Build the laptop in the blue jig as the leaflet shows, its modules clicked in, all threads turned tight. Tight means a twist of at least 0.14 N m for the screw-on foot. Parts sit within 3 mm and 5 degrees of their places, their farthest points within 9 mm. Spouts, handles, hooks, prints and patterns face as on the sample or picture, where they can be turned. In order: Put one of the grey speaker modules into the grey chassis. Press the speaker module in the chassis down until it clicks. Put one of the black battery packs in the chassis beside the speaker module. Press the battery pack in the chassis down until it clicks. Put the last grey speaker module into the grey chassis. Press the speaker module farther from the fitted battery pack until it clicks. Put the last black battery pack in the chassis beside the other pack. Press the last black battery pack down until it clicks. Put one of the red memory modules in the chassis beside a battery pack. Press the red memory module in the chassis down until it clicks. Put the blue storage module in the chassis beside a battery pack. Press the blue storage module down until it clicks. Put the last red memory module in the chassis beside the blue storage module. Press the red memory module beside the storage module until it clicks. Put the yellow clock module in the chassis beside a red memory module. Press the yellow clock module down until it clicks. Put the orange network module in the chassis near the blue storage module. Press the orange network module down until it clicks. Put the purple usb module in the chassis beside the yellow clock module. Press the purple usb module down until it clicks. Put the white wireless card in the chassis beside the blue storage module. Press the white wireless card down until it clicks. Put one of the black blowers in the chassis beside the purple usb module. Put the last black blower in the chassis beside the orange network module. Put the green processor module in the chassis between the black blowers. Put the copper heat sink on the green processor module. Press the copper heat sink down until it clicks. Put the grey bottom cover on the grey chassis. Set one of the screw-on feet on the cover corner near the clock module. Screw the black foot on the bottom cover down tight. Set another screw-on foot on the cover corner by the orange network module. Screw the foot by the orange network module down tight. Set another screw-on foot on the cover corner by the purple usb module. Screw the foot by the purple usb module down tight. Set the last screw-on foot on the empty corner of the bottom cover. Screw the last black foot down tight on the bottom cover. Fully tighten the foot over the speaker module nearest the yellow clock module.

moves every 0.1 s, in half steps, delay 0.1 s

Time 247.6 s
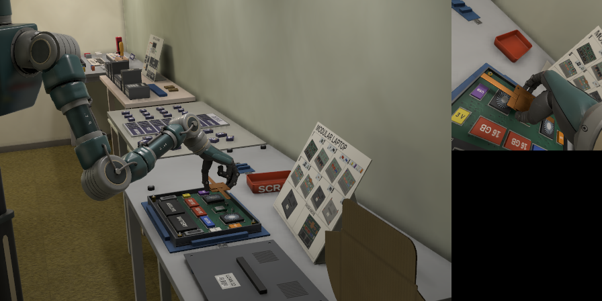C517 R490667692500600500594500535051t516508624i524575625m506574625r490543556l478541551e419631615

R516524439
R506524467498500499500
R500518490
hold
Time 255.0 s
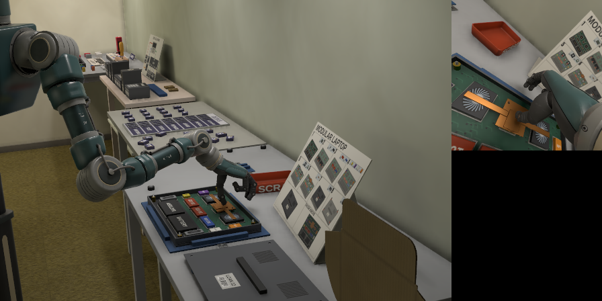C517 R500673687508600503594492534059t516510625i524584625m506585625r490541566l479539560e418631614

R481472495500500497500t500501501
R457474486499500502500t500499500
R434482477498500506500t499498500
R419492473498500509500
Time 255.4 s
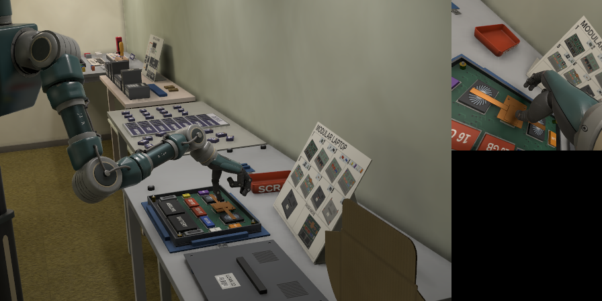C517 R493668684507600502594493534059t515510625i524584625m506585625r490541566l479539560e413631610

R416496473497500510500e455492461
R425500475497500507500e461490466
R438500481497500507500
R457502486
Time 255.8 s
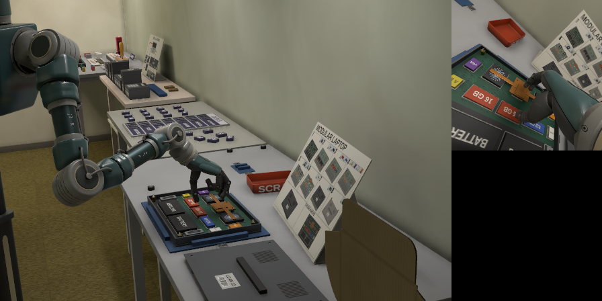C517 R477668679501600500594499534060t515509625i524584625m506585625r490541566l479539560e404629603

R472502493
hold
R494502501
hold
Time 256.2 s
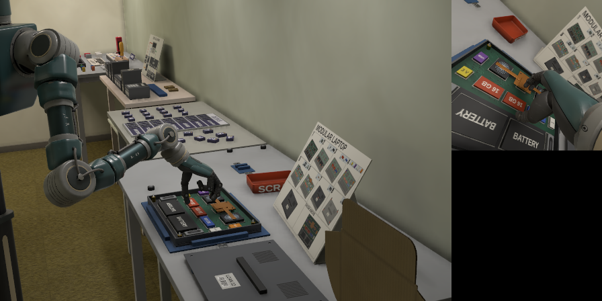C517 R474668678500600500594500534060t515509625i524584625m506585625r490541566l479539560e402629602

hold
hold
hold
hold
hold
R499500502
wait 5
R503494493t500504500i500495500m500494500
R514486483t500509500i500489500m500489500
R533486460t500510500i500488500m500488500
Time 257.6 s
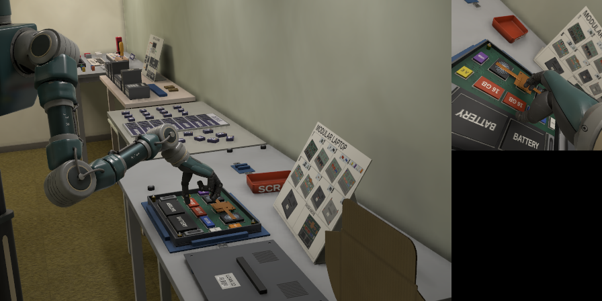C517 R475668677500600500594500534056t515511625i524582626m506582625r490541566l479539560e403628601

R551492436t500510500i500495500m500495500
R564496418t500503500i500496500m500496500
R570498410500502500500t500504499
R571498408t500505498i500495499m500496499l500500499
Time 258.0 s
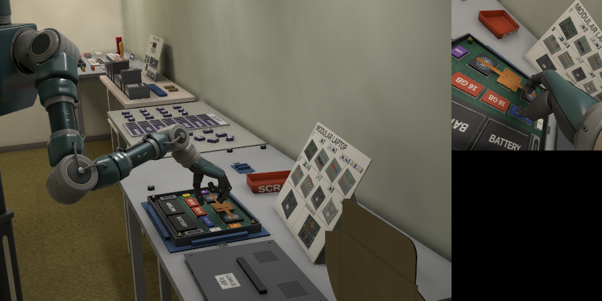C517 R486666664500600500594500534037t515520625i524573626m506573625r490541566l479539560e406622593

R573498407t500502500i500499500m500499500l500501500
R567498405t500505499i500497499m500497499l500500499
R560498400500502497500t500499501i500501501m500500501l500500501
R551498395i500501500
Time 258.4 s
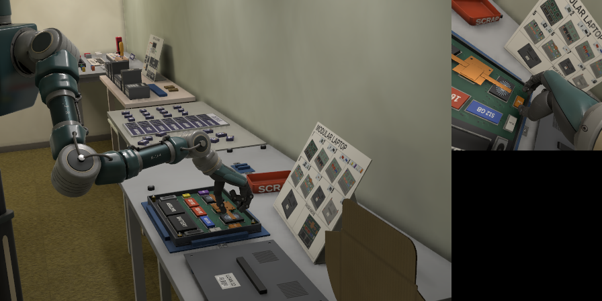C517 R500666645499600500594500533029t515525624i524569625m506570625r490541566l479539559e411614586

R544498391
R535498390500502500500t500499500
R525500386
R513498385e490484484
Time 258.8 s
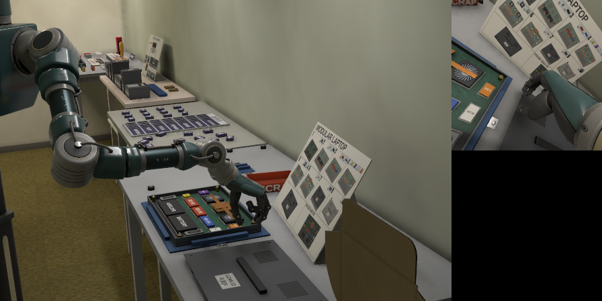C517 R509666623500600501595500532032t515523625i524571625m506570626r490541566l479539560e411606580

R506498384498502499500e482498493
R496500384e478512502
R490502384e484502497
R489502386e492494494
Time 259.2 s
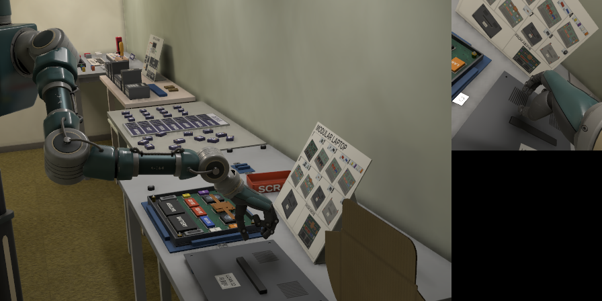C517 R511666600500600500595500531032t515523624i524571625m506570626r490541566l479539560e407606579

R490500389
R489502402500502500500
R492504421
R495508449
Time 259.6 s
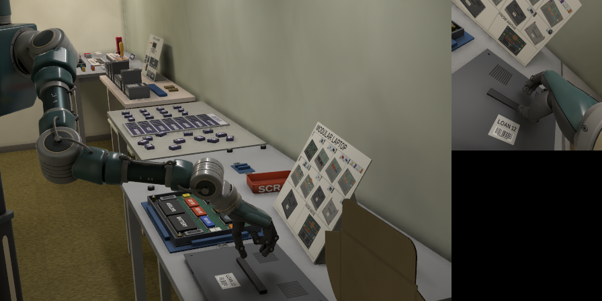C517 R510667578500600501595500531032t515523624i524571625m506570626r490541566l479539560e406604577

R496510473
R498510490
hold
hold
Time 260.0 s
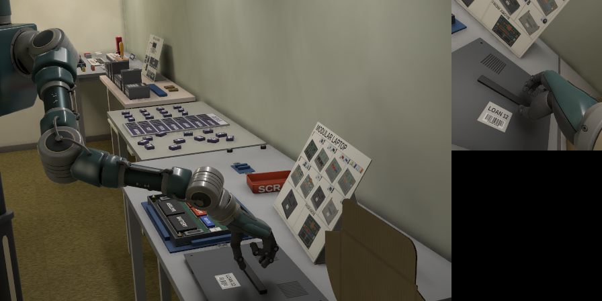C517 R509669572500600501595500531033t515523624i524571625m506570626r490541566l479539560e407604577

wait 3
R499498504
R499496504
hold
hold
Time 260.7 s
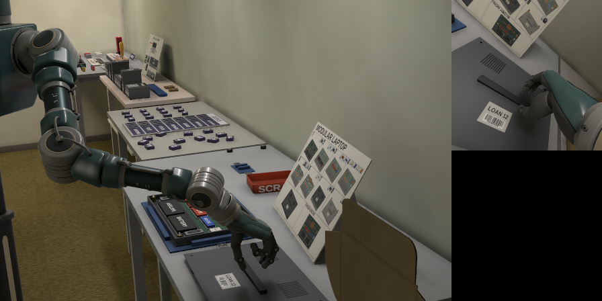C517 R510668572500600500595500531033t515523624i524571625m506570626r490541566l479539560e407604577

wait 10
R497498513
R494498523
R495506529
R493518528
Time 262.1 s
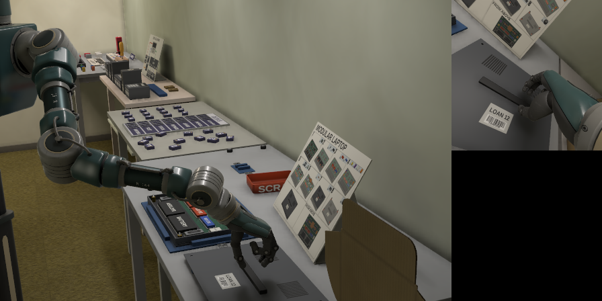C517 R509668575500600501595500531033t515523624i524571625m506570626r490541566l479539560e406604577

R495530529
R494536526t500503500i500498500m500496499
R496534517t500505500i500496500m500494499
R497528510t500505500i500496500m500494500
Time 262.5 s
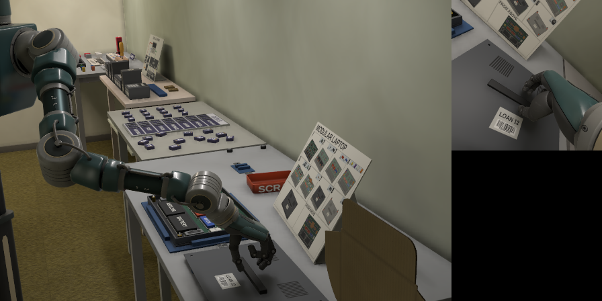C517 R508675580500600501595500531030t515524624i524570625m506569625r490541566l479539560e406608580

R497516503t500505500i500496500m500495500
R499506502t500504500i500496500m500496500
Rt500504500i500496500m500495500
Rt500504500i500495500m500498500
